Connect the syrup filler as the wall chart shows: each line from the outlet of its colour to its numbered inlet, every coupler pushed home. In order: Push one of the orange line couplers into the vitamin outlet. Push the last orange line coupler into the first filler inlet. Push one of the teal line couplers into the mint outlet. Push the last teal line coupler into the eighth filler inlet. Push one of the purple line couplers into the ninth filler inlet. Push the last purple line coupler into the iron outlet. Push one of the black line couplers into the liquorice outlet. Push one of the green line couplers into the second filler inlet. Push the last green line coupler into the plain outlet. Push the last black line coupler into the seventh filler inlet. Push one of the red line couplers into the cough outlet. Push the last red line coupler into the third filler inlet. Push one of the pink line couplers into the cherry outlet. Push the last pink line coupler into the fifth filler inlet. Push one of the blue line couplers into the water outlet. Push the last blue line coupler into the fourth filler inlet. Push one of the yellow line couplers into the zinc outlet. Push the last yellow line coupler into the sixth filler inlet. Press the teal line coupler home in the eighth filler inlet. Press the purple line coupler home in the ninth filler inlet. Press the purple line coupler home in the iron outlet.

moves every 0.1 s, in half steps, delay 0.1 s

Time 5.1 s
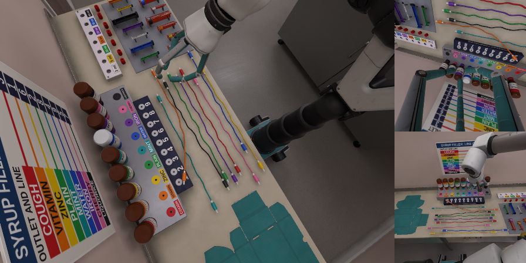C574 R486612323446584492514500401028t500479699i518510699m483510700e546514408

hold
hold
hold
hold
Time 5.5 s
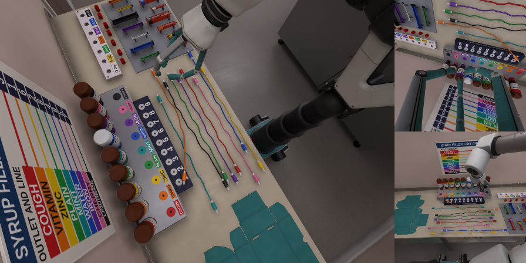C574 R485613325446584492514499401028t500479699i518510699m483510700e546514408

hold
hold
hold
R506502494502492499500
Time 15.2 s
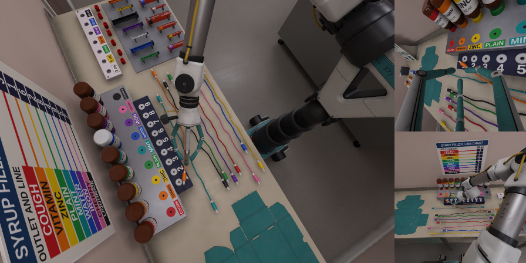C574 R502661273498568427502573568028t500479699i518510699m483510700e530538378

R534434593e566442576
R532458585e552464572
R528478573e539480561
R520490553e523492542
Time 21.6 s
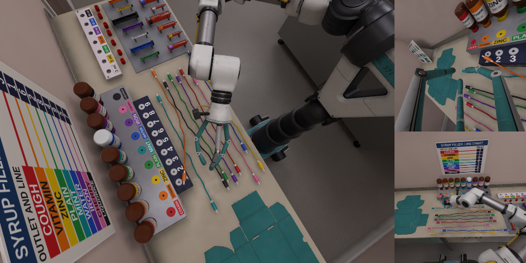C574 R515653265493559420499581559028t500479699i518510699m483510700e530614411

R390590503524498489500
R421588502517500493500
R453580501512500496500
R478558501
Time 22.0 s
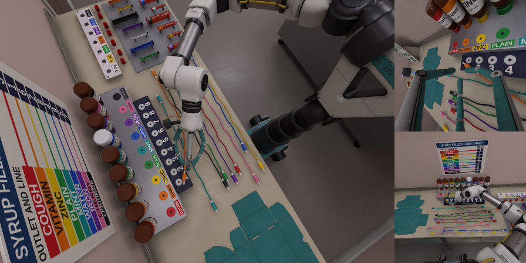C574 R501666266497567426502574567028t500479699i518510699m483510700e528618405

R493536499
R499518498
hold
hold
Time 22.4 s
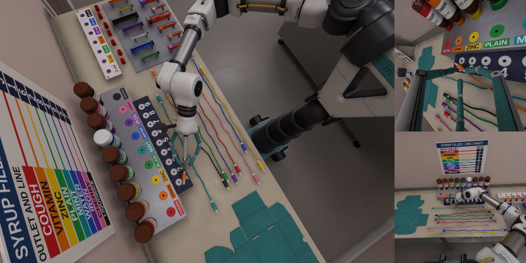C574 R499673266497568427502573568028t500479699i518510699m483510700e528621403

hold
hold
R503498489
R503500480
R502508465
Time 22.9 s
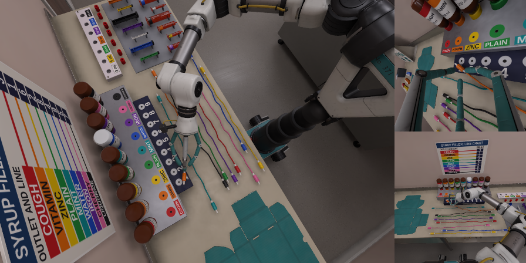C574 R499673265497568427502573568028t500479699i518510699m483510700e528621403

R500516457500502500500
R500524457
R501528463
R503530476e497512481
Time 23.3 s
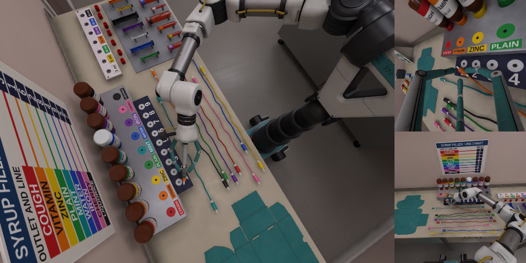C574 R499676259497568427503573568028t500479699i518510699m483510700e526623398

R504530486
R503524494
R504518498
hold
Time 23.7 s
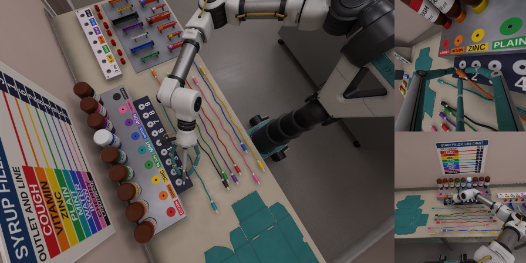C574 R499681257497568427503573568028t500479699i518510699m483510700e525625395

R502504499
hold
Rt500502500i498499500m503499500
R504500498t500505500i496499500m505498500
Ri496499500
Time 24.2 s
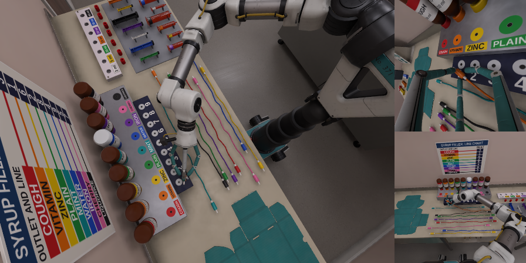C574 R499681257497568427503573568026t500480699i517509699m483509699e526625395

Rt500505500i496499500m505498500
Rt500505500i496498500m504498500
Rm501500500
Rt500505500i501501500
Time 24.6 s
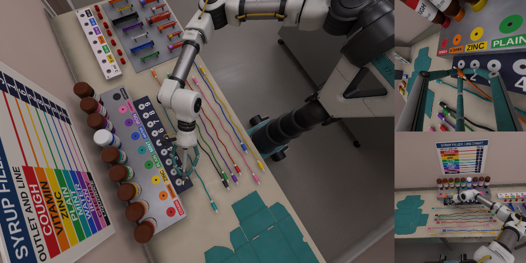C574 R499682257497568427503573568015t500487699i513507700m488506700e526625395

Rt500502499i496499499m505498498
Rt500506497i489495496m512493495
Rt500510496i482490493m518490493
Rt500511496i481490492m519490492
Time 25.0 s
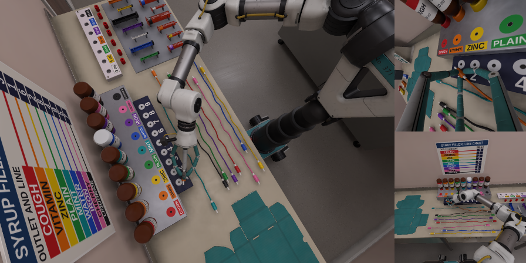C574 R499682257497568427503573568012t500490698i513507699m489506699e526625395

R503492501t500509497m519492493
R504488503i481493493m519493493
R503478505
R504468507
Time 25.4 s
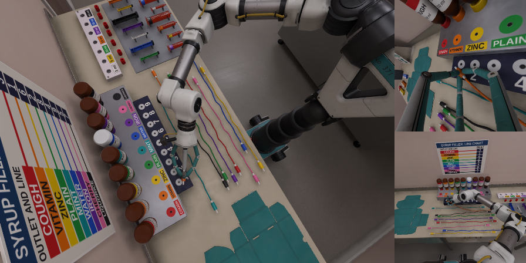C574 R499681257497568427503573568009t500492698i512505699m490504699e526625395

R504458507m519494492
R503454510
R503456510i480493492m520494492
R504464507
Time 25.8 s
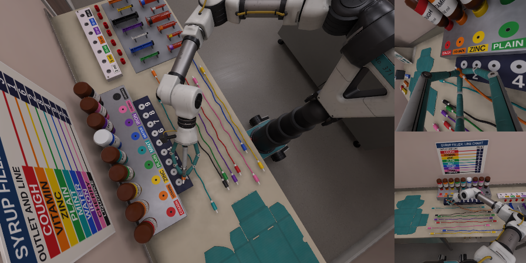C574 R499675258497568427503573568008t500493697i512505699m490505699e525622397

R505476504
R503486501t500507498i480494493m519495493
hold
hold
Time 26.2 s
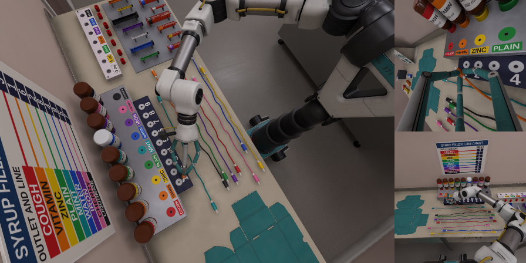C574 R499672259497568427503573568008t500493697i512506699m490505699e525621398

Rt500506498i480494492m520495493
hold
R504496500501500502500
R514494504502496508500t500505498
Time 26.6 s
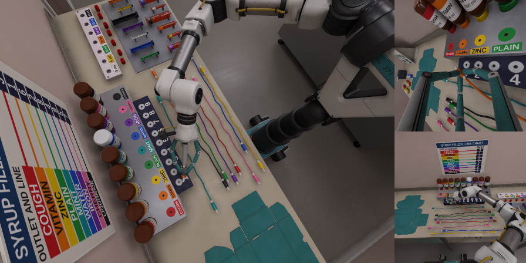C574 R499672259497568427503573568008t500493697i512506699m490506699e525621398

R527490508506492520500
R550484512515482535500m521495492
R570478512523474551500t500504499i479494492
R591474508534462568500
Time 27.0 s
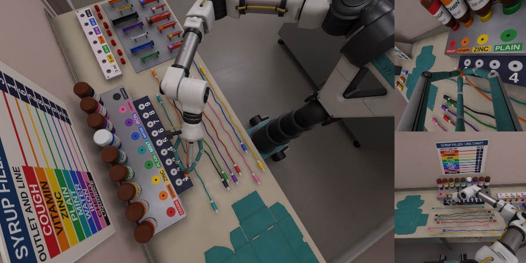C574 R504670261492571430487569572008t500493697i512506699m490506699e525618399

R605472500544454581500
R611474490554444591500i479495492
R608478478563438596500t500504499e447444363
R598482463574432594500m521496492e445434314
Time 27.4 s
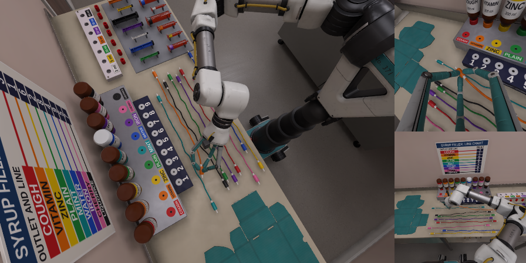C574 R519668262474579445442533575009t500493698i512507699m490506699e519611388

R587488451582428590500t500503499
R570492440589428581500
R557494433593430575500
R545494432592436562500
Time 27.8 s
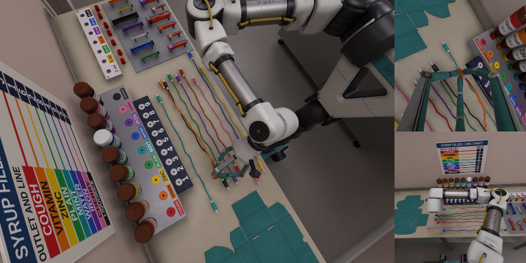C574 R529667256456582464417479552009t500493698i512507699m490506699e514602361

R538496436588442553500
R524496444578452540500t500502499
R509498454564460529500i478495491
R481498465546474518500
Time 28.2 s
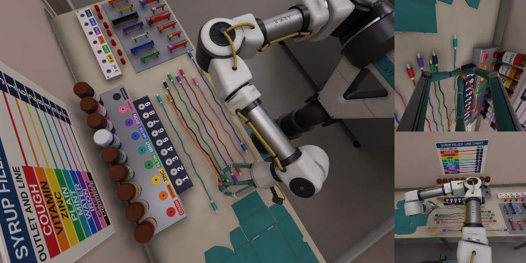C574 R533666247441579485420441507009t500493698i512507699m490506699e519591327

R454498475528484510500
R423498480514492506500
R401498485m522496492
R383502486t500502500
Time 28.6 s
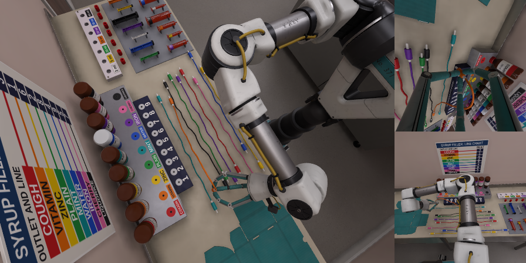C574 R525666244437577493424436489009t500493698i511507699m490506699e523587319

R376504485
R371508483
R371508483
R376508485
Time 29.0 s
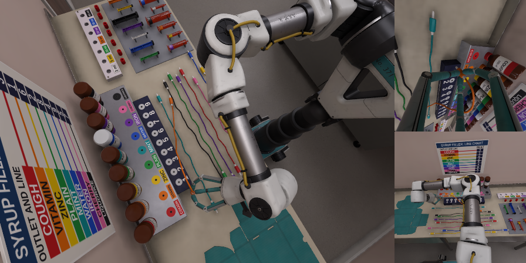C574 R503668241437577493424436489009t500493698i512507699m490506699e520586326

R386506487
R401504490
R420500491
R444498494
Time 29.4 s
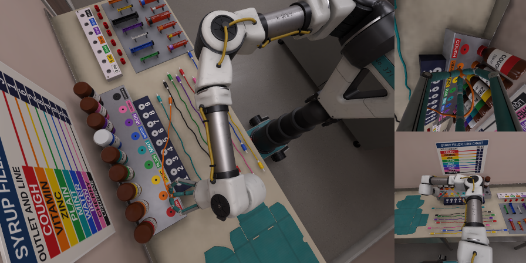C574 R486669239437577493424436489009t500493698i512507699m490506699e519587329

R468498495
hold
hold
hold
